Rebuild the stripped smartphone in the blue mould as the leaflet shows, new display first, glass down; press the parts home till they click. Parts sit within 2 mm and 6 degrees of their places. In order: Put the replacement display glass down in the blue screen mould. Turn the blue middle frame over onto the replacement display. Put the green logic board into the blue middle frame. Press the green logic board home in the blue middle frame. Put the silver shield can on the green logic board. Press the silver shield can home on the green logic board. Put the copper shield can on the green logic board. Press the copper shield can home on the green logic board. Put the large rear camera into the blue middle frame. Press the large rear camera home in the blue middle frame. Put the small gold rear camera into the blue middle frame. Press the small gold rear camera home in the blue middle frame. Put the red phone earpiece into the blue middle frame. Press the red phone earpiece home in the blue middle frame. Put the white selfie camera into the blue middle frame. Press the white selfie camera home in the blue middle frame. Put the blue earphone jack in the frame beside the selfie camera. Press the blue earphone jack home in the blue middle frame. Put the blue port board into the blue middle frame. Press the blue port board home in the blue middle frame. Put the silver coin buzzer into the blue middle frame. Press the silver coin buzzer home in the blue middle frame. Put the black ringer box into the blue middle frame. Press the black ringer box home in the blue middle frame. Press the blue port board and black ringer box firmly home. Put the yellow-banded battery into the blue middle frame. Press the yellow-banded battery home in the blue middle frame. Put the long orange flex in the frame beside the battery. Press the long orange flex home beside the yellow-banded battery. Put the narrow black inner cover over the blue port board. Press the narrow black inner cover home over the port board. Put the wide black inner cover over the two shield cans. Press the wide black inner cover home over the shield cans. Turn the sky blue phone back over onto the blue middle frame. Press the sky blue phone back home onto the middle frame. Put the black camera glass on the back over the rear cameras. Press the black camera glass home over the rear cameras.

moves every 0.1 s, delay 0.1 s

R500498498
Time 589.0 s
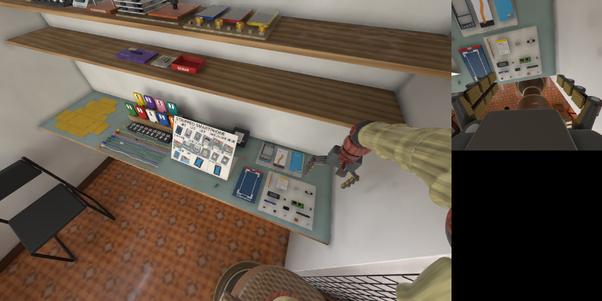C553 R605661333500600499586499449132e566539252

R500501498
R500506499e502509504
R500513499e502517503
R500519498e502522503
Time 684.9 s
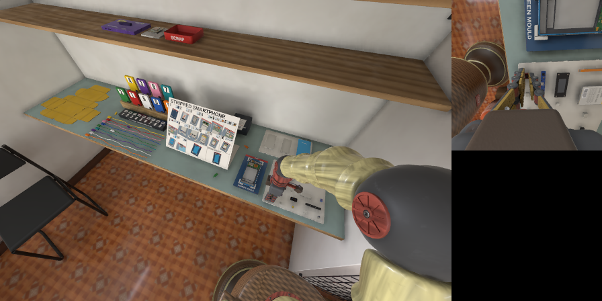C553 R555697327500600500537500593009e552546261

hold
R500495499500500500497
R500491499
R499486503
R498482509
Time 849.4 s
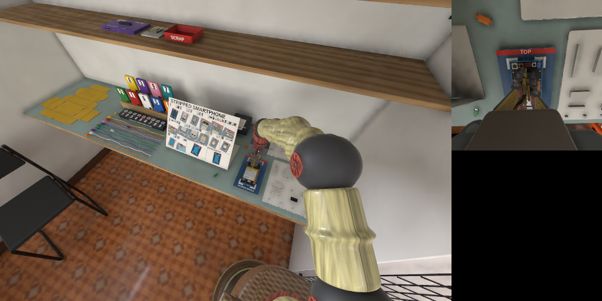C553 R540696374500600500593500463000e546565289

R501516498
R501520498499500500500
R501521499
hold
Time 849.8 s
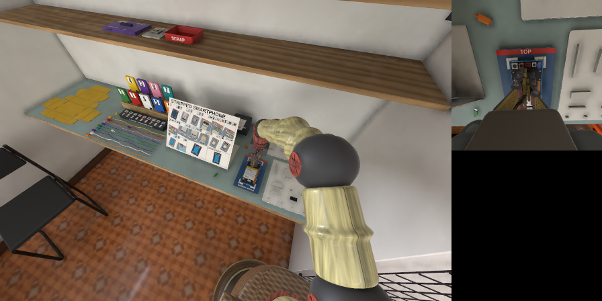C553 R540697376500600500593500463000e546566292

hold
R501508498
R501495498
R501488498
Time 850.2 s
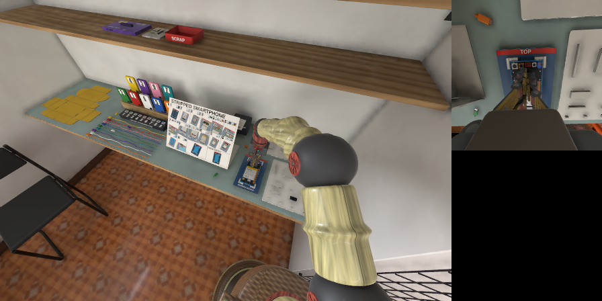C553 R540697376500600500593500463000e546566292

R503482499501500500540
R509480499501500500540
R518483503501500500540
R530489509500500500540
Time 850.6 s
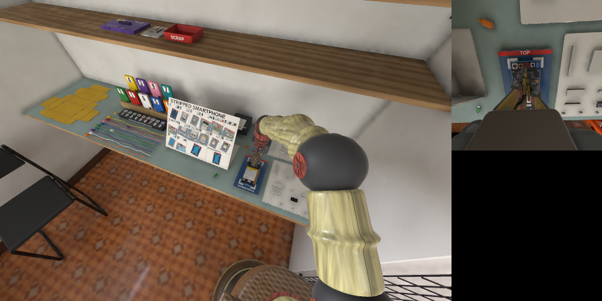C553 R542691375500600500593500463000e547563287

R540493514500499500540
R550497517500499500540
R556497519500500500540
R559498520500500500540
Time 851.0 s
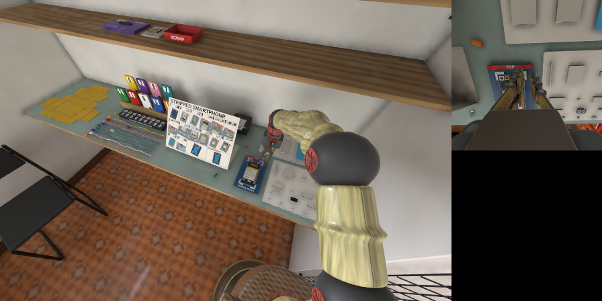C553 R559688381500600500593500463019e554565290

R559498519500499499540
R559498519501499499540
R559498520501500499540
R559499520
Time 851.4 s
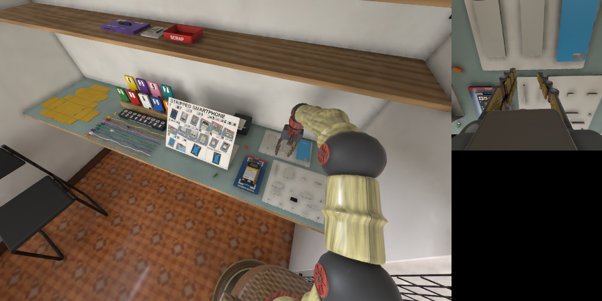C553 R584688390499600499593501464055e566572297

R557499519501499499500
R550499516
R541499513
R530500509
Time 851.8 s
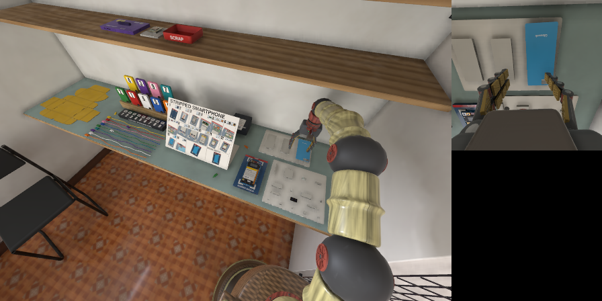C553 R608689399499600499594501465086e578583304

R520502506
R510504503
R503505500
R500503499
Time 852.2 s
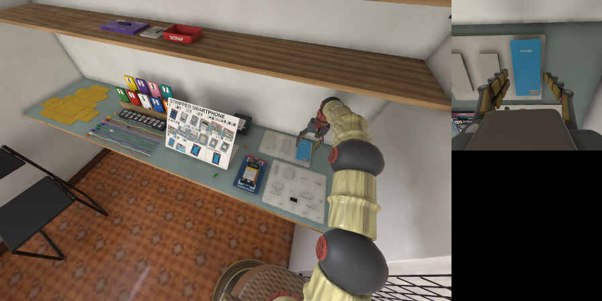C553 R617690402499600500594500465086e583590307

R500501498
hold
hold
R500498499
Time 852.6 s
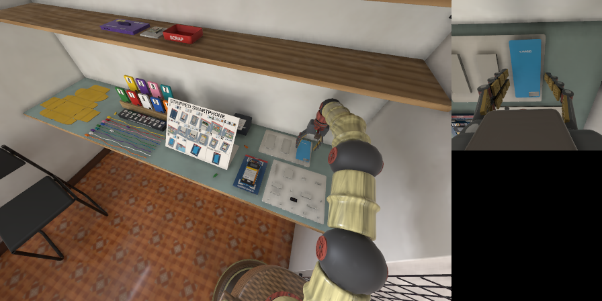C553 R618692403500600500594500465086e583591308

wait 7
R500498498
hold
hold
hold
hold
hold
R500504498
R500510498
R500511498
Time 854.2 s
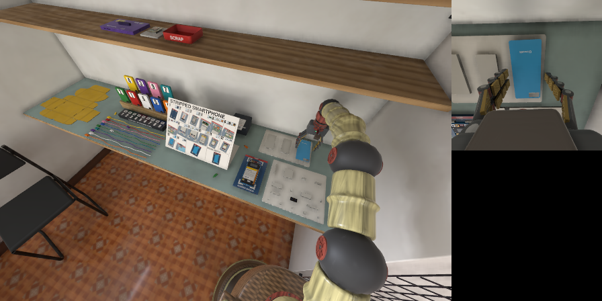C553 R618694403500600500594500465086e583591308

R500508498
R500505498
R500503498
R500501499
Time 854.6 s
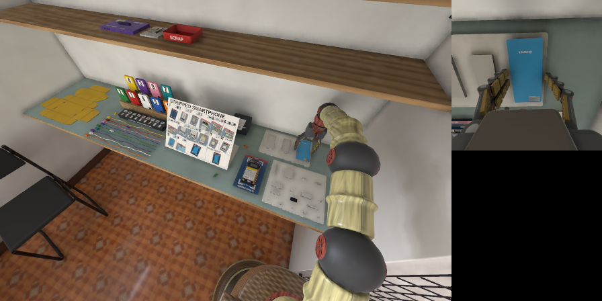C553 R617698402500600500594500465086e583593308

hold
hold
hold
R501498498500500500486
hold
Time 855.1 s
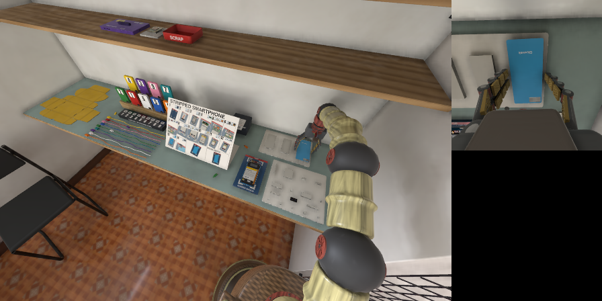C553 R617698402500600500594500465086e583593309

hold
hold
hold
hold
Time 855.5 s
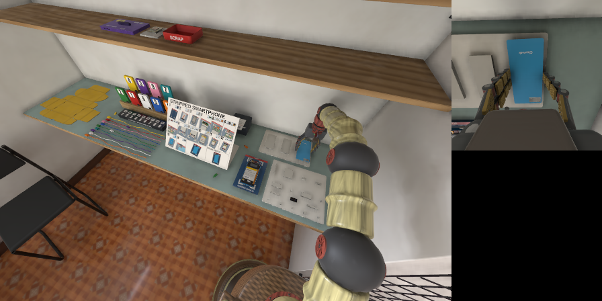C553 R618698402500600500594500465076e583593309

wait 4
R500495498
R499490498500499500500
R497484497500493500500
R492480495500486500500
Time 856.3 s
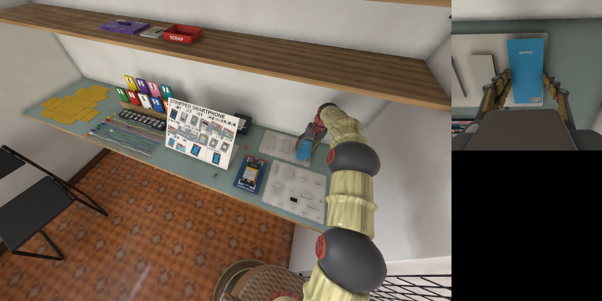C553 R617697402500600500594500465075e583592308

R483480491500480500500
R475483487500477500500
R470489484500474500500
R469494484500471500500
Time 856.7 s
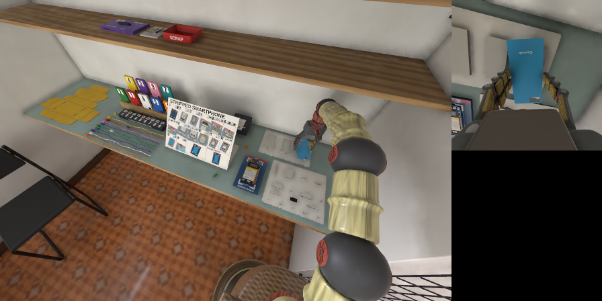C553 R610690399500600500600500493075e579584304

R468497484500468500500
R469498484500466500500
R468498484500465500500
R468497484500463500500
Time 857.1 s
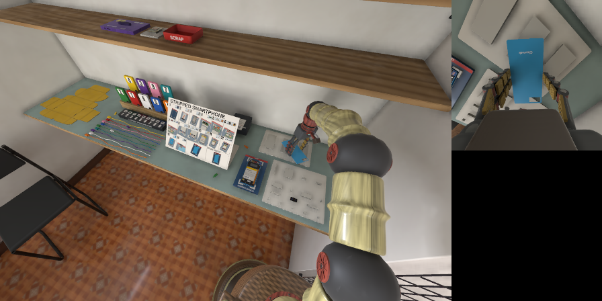C553 R597689393500600500592500540075e572575299

R468498483499461500500
R469498484499461500500
R468499484500460500500
R468498484500460501500
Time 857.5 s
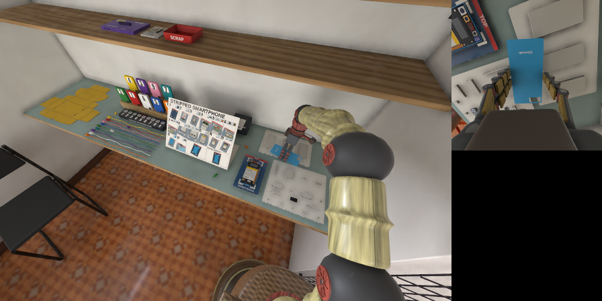C553 R583688386501600500555500584075e565569294

R468497483500460501500
R468498484500460500500
R469498484500461500500
R468498484500462500500
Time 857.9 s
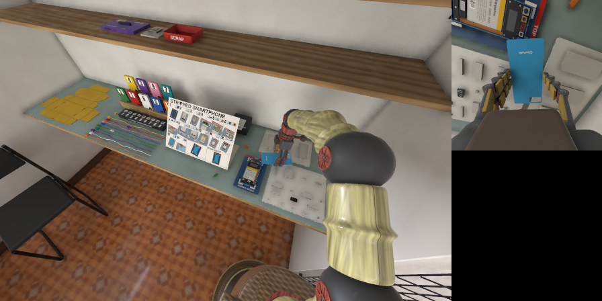C553 R569688379501600500496500600075e558564289

R468498483500463500500
R469498484500465500500
R469498484499468500500
R468499484499470501500
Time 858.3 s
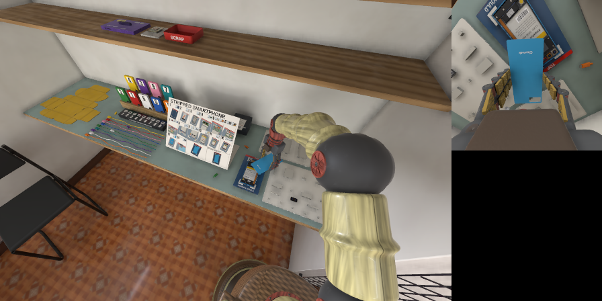C553 R555688373501600501443500582075e552560285

R468500484500473501500
R469500484500476501500
R475502486500479500500
R482504490500483500500
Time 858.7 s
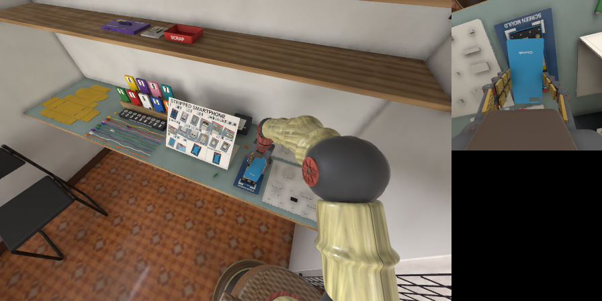C553 R541689366500600500414500552075e546558281

R491506494500491501500
R497505498500497501500
R500503499
R501501499
